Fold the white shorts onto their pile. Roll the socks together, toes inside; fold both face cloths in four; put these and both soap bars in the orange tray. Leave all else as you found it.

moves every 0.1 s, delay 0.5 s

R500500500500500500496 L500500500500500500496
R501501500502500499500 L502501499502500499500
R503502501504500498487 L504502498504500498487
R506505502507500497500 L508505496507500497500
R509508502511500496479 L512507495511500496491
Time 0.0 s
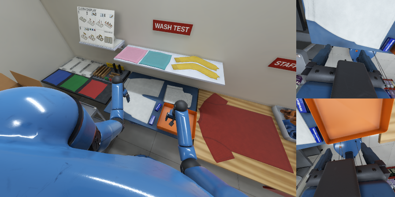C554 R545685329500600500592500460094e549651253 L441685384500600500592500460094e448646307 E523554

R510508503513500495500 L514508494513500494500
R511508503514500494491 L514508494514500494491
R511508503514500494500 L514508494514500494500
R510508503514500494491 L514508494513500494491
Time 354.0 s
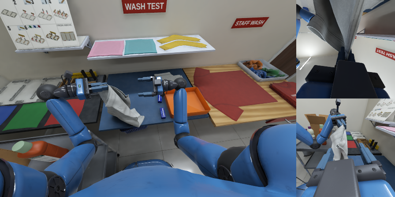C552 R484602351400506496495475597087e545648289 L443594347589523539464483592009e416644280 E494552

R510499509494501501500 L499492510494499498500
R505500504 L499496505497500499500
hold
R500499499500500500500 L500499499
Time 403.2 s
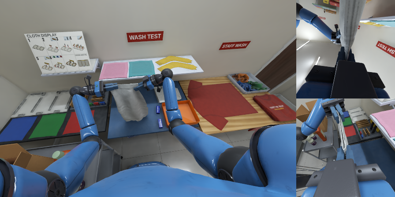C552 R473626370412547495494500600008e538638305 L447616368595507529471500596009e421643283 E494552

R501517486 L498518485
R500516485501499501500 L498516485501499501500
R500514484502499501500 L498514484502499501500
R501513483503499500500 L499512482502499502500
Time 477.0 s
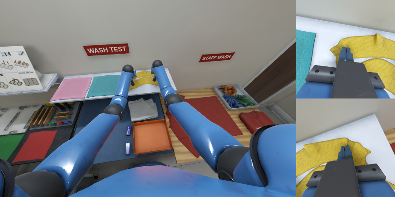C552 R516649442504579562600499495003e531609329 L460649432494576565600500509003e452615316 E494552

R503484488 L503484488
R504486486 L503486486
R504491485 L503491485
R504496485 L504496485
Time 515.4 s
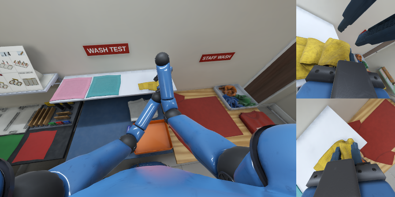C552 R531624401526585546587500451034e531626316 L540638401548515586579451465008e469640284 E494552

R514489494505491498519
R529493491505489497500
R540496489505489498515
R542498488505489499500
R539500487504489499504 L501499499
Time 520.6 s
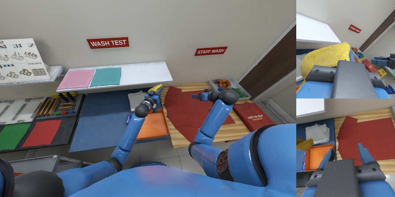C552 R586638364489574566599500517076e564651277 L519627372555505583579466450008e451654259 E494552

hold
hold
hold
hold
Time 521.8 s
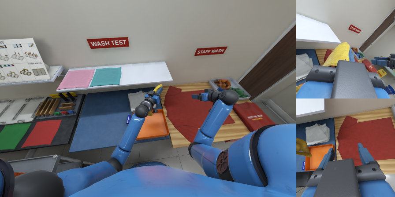C552 R586638364489574566599500517076e564651276 L519627372555505584580466450008e451654258 E494552

hold
hold
hold
hold
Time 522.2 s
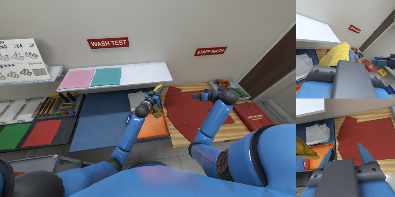C552 R586638364489574566599500517076e564651277 L519627372555505584580466450008e451654259 E494552

hold
hold
hold
hold
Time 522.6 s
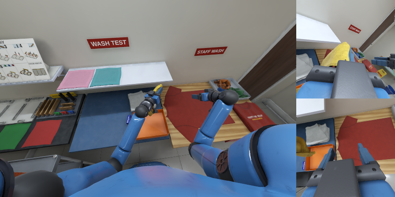C552 R586638364489574566599500517076e564651277 L519627372555505584580466450008e451654258 E494552

hold
hold
hold
hold
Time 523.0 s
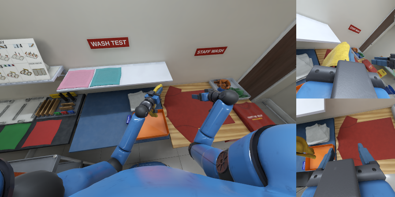C552 R586638364489574566599500517076e564651277 L519627372555505584580466450008e451654258 E494552

hold
hold
hold
hold
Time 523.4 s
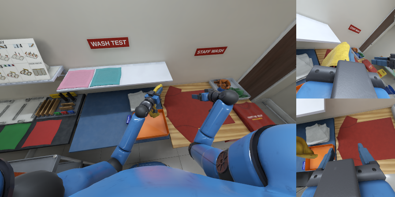C552 R586638364489574566599500517076e564651277 L519627372555505584580466450008e451654258 E494552

hold
hold
hold
hold
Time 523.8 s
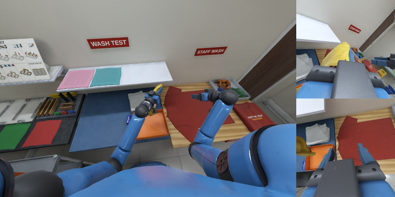C552 R586638364489574566599500517076e564651277 L519627372555505584580466450008e451654258 E494552

hold
hold
hold
hold
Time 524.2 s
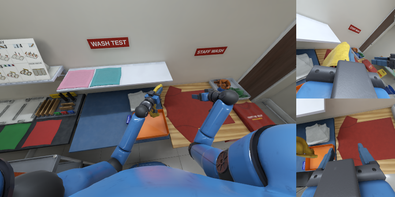C552 R586638364489574566599500517076e564651277 L519627372555505584580466450008e451654258 E494552

hold
hold
hold
hold
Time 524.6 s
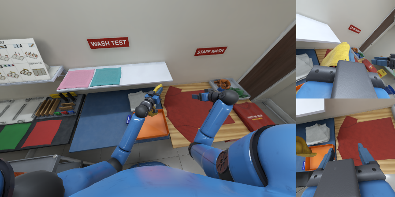C552 R586638364489574566599500517076e564651277 L519627372555505584580466450008e451654258 E494552

hold
R498502500500499500500 L500499499504501507500
R496505501500497500500 L500499499509501515500
R494508502499495500500 L499500500514501522500
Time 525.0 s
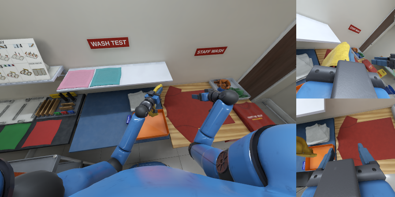C552 R586638364489574566599500517076e564651277 L519627372555505584580466450008e451654258 E494552

R493510503499494499500 L500500500518502528500
R492511503499493499500 L500500500520502530500
R491512503499493499503 L500499500520502531500
R490513503499493500500 L500500500520502531500
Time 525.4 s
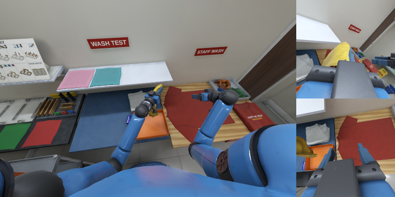C552 R586638364489574566599500517076e564651276 L519627372555506583581470449008e451654258 E494552

R490513503499492500500 L500499500520502531500
R491512503498492499500 L500500499520502531500
R491512503498493499500 L500499499520502531500
R491513503499493499500 L500500500520502531500
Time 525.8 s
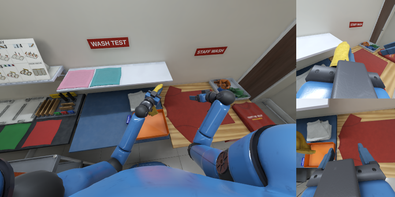C552 R583643365483575564597499526076e563652276 L519627372555505584582517445008e451654258 E494552

R491513503499493500500 L500500500520502531500
R491512503499493500500 L500499500520502531500
R491512503499492499503 L500499500520502531500
R491512502499492499500 L500500500520502531500
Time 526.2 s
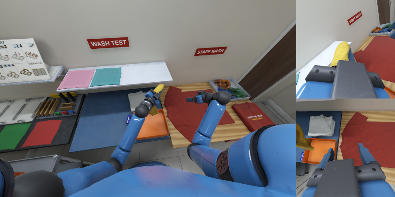C552 R578648367477577560593499537079e562652276 L519627372555506583560568456008e451654258 E494552

R491512503499493499500 L500500500520502531500
R491513503499493500500 L500500499520502531500
R491513503498493500500 L499499499520502532500
R491512502498493499500 L500499500520502531500
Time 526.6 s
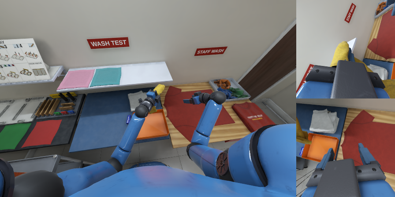C552 R574654368471578556588499547079e561652276 L519627372555506584518597481008e451654258 E494552

R491512502499492499500 L500500500520502531500
R492511503499493499503 L500500500520503531500
R493510503499494500500 L500500500520503530500
R494508502499495500500 L500500500516502524500
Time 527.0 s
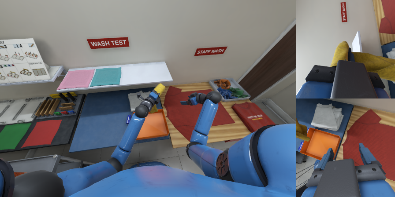C552 R570660370465579550582499558082e561652277 L519627372555506584471595512008e451654258 E494552

R496506501500497499500 L500500499511501517500
R498503500500498500500 L500499499506500510500
hold
hold
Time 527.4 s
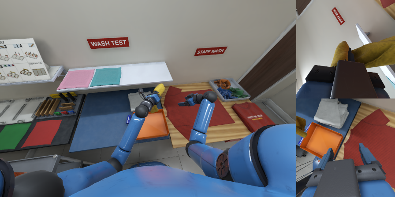C552 R566666371461581544575500567082e560651278 L519627372555506583433563539008e451654258 E494552

hold
hold
hold
hold
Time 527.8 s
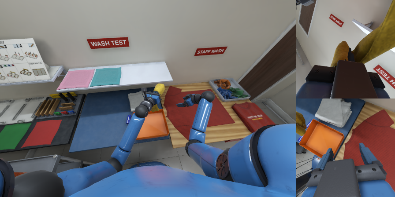C552 R564669372458581541571500571085e560651279 L519627372555506584420535550008e451654258 E494552

hold
hold
hold
hold
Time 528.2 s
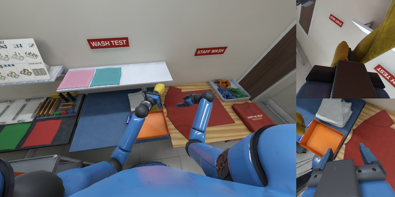C552 R565668372458581541571500571085e560651279 L519627372555506584420535550008e451654258 E494552

hold
hold
hold
hold
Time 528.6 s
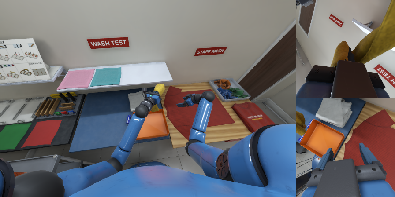C552 R565668372458581541571500571085e560651279 L519627372555506584420535550008e451654258 E494552

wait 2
L500500500502499503500
L500501500504498506500
L500503500505497509500
L500505500506496512500
L500507500507496513500
L500510500507496513500
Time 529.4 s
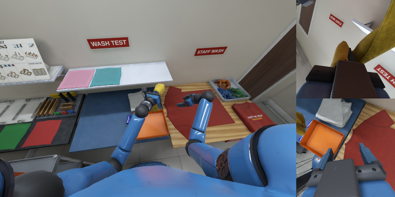C552 R565668372458581541571500571085e560651279 L519627372554506584420534550008e451654258 E494552

L500513500506496513500
L500514501506496513500
L499516501507497514500
L500517501506497515500
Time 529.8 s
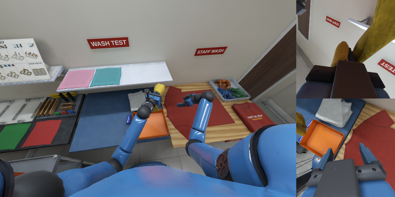C552 R565668372458581541571500571085e560651279 L519629372549506587414517548008e452654258 E494552

L500519501506497515500
L500520502506498515500
L500521502506499515500
L499521502506499515500
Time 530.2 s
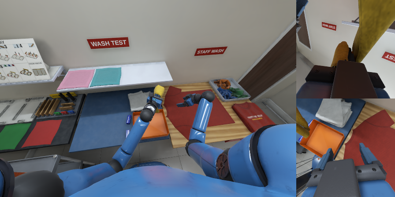C552 R565668372458581541571500571085e560651279 L519635373543507590410495543008e452654256 E494552

L499522501506499516500
L500522501506500516500
L500522501506500516500
L500522501505501516500
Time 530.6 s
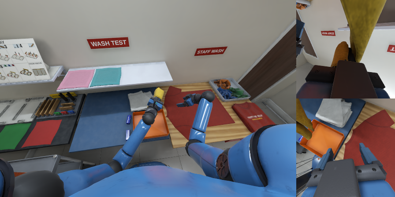C552 R564668372458581541571500571085e560651279 L519644373538507592413470538008e452655255 E494552

L500522502505501516500
L499521502506501516500
L500520501505502516500
L500519501505502516500
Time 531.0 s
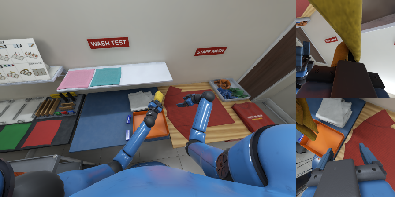C552 R565668372458581541571500571085e560651279 L519654374535507593422446533008e452655255 E494552

L500517501505502516500
L500516501505502516500
L500514501505502516500
L500512501506503515500
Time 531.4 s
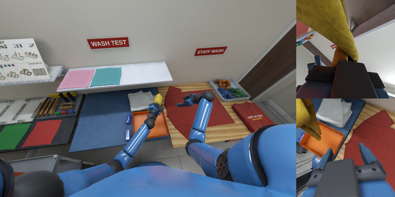C552 R564668372458581541571500571085e560651279 L519663375535508593439426529008e452655255 E494552

L500510501506502515500
L499508500506502515500
L500505500507502515500
L500503500507501515500
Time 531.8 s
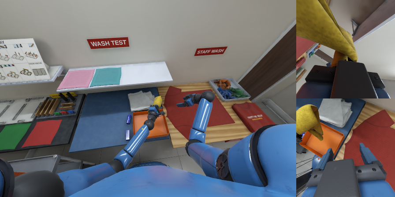C552 R565668372458581541571500571085e560651279 L519671376536509593460411524008e452654256 E494552

L500501500507501514500
L500500500508502514500
L499499500508502514500
L499499500508501514500
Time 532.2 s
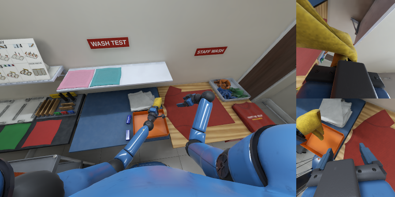C552 R564668372458581541571500571085e560651279 L519675376537509592480404517008e453654257 E494552

L500500500508501514500
L501500499508502514500
L500500499508502514500
L500500500507501514500
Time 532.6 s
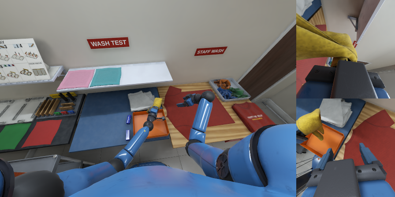C552 R564668372458581541571500571085e560651279 L519676376538505592505400504008e453654257 E494552

L500499500507501514500
L500499500508502514500
L500500500508502514500
L500500500508501514500
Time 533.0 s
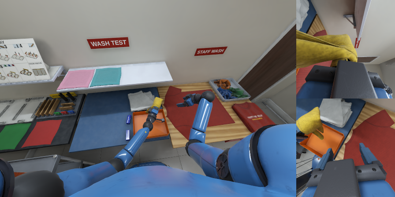C552 R564668372458581541571500571085e560651279 L519676376539502592526404491008e453654258 E494552

L500499500508501513500
L500499500508502513500
L499499500507502514500
L499500500507501514500
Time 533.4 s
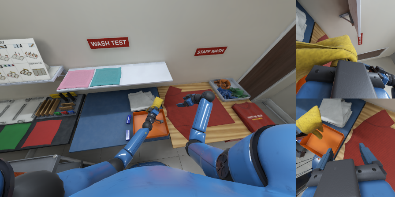C552 R564668372458581541571500571085e560651279 L519676376541500591546413479008e453654258 E494552

L500500499506501511500
L501500499505501508500
hold
L500499500
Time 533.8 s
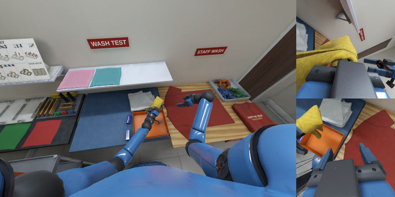C552 R564668372458581541571500571085e560651279 L519676376544498590562428468008e453654258 E494552

hold
hold
hold
hold
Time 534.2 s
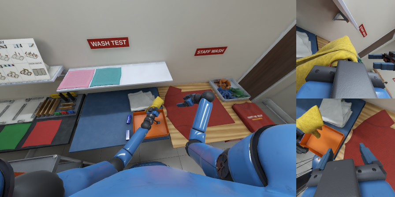C552 R565668372458581541571500571085e560651279 L519676376545497589571441462008e452654258 E494552

hold
hold
hold
hold
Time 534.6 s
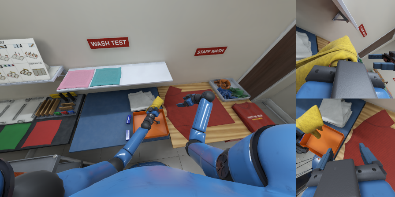C552 R564668372458581541571500571085e560651279 L519676376545497589571441462008e452654258 E494552

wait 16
R497499502499503499500 L500502500500500501500
R493498504498507498503 L500505500
R490498505497511498500 L499508500499500501500
R487498507496513498505 L499511500498500502500
R484498508496515497500 L500512500498500502500
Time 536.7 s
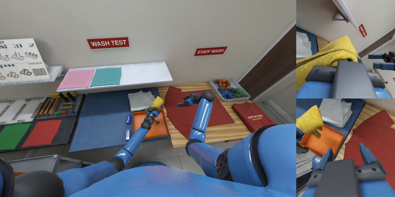C552 R565668372458581541571500571085e560651279 L519676376545497589571441462008e452654258 E494552

R483498508496516497500 L500512500498499502500
R483499506496516497500 L500513499498499502500
R482499505496516497504 L500513499498500502500
R481500504495516497500 L500512500
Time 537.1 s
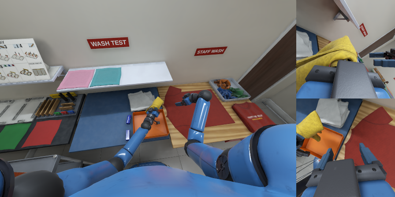C552 R562668373464583543577501563085e558651279 L519678376545498589571441462008e452654259 E494552

R480500503495516497500 L499511500498500501500
R477502501495516497500 L499509500
R474503500495516497500 L500506500499500501500
R472503499495516497500 L500503500
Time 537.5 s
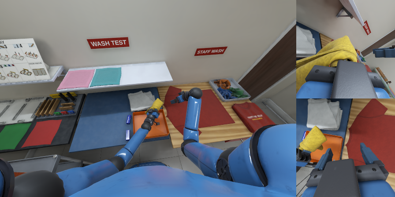C552 R555667377479587544590500543090e554651280 L519683376544502590573442465008e453653260 E494552

R469503498494516497500 L500501500500500501500
R468505497494516497500
R469506498495516497500
R471507498495516497500
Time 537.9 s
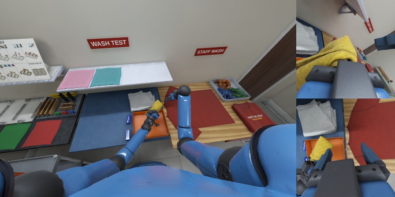C552 R545668378494591541598498519094e548651283 L519688376544505589574442466008e454653261 E494552

R473507497494516497500
R477508498494516497500
R483510499495516497500
R491512501495514496500
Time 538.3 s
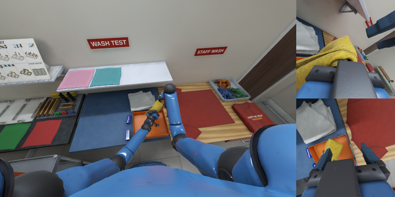C552 R532670377508594533600494494094e541648287 L519689376544506589575443466008e454653262 E494552

R497515503494510496500
R504522506493506496500
R509529508493503496500
R510530507495501498500
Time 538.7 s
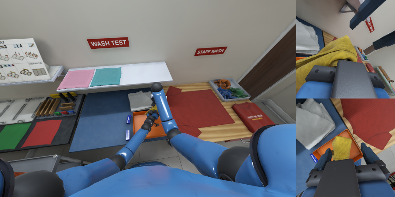C552 R520673377520596521595487470094e533644293 L519689376544506589575443466008e455653262 E494552

R509527504497500500500
R507520501498500501500
R505514500 L500499499
R503507500500500501500
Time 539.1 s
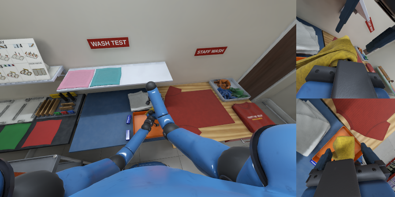C552 R518681378529595508587477457094e529639300 L519689376544506589575443466008e455653262 E494552

R501502499
hold
hold
hold
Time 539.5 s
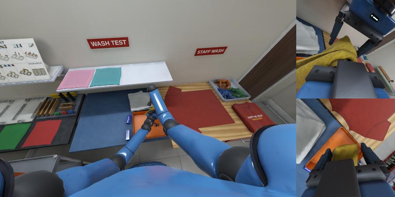C552 R522693380530595501586473457094e530637303 L519690376544506589575443466008e454653261 E494552

hold
hold
hold
hold
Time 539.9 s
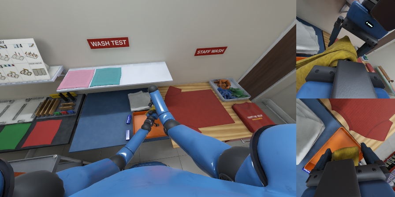C552 R523695380530596501586474457094e531637304 L519689376544506589575443466008e454653262 E494552

R501502500500500500491 L500500500500500500511
R501504499500500500481 L500500500500500500514
R501505499
R501504499
R501502499
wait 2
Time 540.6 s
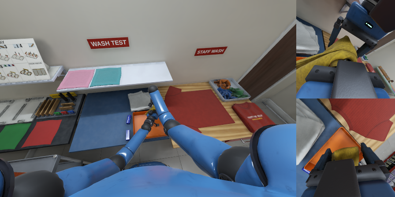C552 R523695380530596501586474457094e531637303 L519689376544506589575443466008e454653262 E494552

R500499500500500500490
R500499500500500500490
R500500500500500500496
hold
